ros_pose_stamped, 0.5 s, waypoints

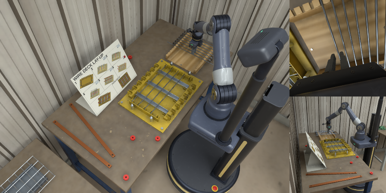R 433 -360 916, 0 1 -100, 0 -100 -1, 16. Base. Camera -86 917 2220, 35 -46 -81, -80 -60 0
pose: {position: {x: 0.4334, y: -0.3603, z: 0.9164}, orientation: {x: -1.000, y: 0.000, z: 0.000, w: 0.003}}
gripper: {position: 0.0160}
base: {forward: 0.0000, left: 0.0000, turn_left: 0.000}

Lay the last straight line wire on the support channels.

pose: {position: {x: 0.4331, y: -0.3606, z: 0.8869}, orientation: {x: -1.000, y: 0.000, z: -0.002, w: 0.000}}
gripper: {position: 0.0000}
base: {forward: 0.0001, left: 0.0000, turn_left: 0.000}
